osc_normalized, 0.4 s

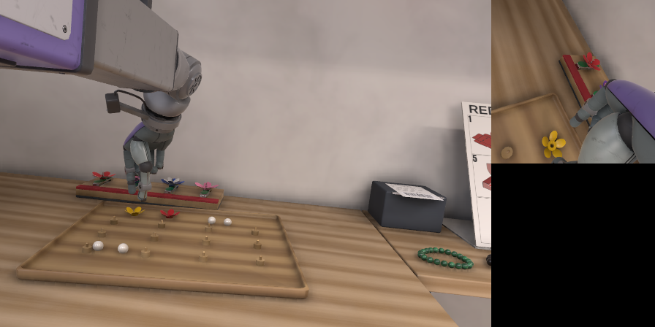R 768 108 52, -4 -4 -100, 71 70 -6, 23, tips 15 19 122, 15 77 123, 6 36 87, -9 32 78, -18 32 70. Base. Camera 147 -200 225, 97 18 -16, 20 -98 9

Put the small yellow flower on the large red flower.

[-0.013, -0.001, -0.032, -0.002, 0.001, -0.139, 0.51, 0.000, 0.000, 0.000, 0.000, 0.000, 0.000, 0.000, 0.000, 0.000, 0.000, 0.000, 0.000, 0.000, 0.000, 0.000, 0.000, 0.000, 0.000]
